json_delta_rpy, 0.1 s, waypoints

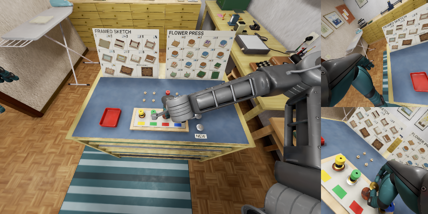R 465 -167 946, 0 0 -100, 97 -26 0, 13, tips 17 27 107, 18 65 108, 6 44 66, -10 41 59. L 560 272 1213, 0 0 -100, -100 0 0, 96, tips 15 12 123, 21 -106 124, 4 -106 125, -13 -107 122. Base. Head -24 58. Camera 223 -28 1430, 49 -22 -85, -41 -91 0

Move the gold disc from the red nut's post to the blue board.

{"right": {"position": {"x": 55.7, "y": 6.8, "z": -4.9}, "rotation": {"roll": -0.5, "pitch": -0.1, "yaw": 0.0}, "grip": 0.00, "thumb": {"thumb_x": -0.3, "thumb_y": 3.2, "thumb_z": -1.2}, "index": {"index_x": -0.2, "index_y": -4.0, "index_z": -1.8}, "middle": {"middle_x": 0.0, "middle_y": 0.7, "middle_z": -0.8}, "ring": {"ring_x": -1.0, "ring_y": 1.0, "ring_z": -1.0}}, "left": {"position": {"x": 0.0, "y": 0.1, "z": 0.0}}, "base": {"forward": 0.0, "left": -0.4, "turn_left": 0.0}, "head": {"pan": 0.4, "tilt": -0.1}}
